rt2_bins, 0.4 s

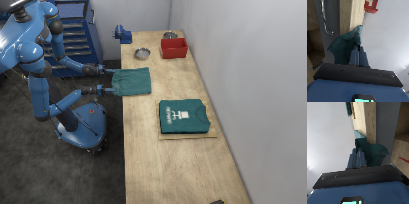R 434 -121 925, 99 -2 -14, -14 0 -99, 4. L 440 97 924, 99 -3 -14, 14 -1 99, 5. Base. Camera 597 -1021 1991, 10 57 -81, 99 -14 3

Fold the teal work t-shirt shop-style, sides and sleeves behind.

0 143 129 152 128 145 126 254 148 130 152 129 144 128 255 128 128 128
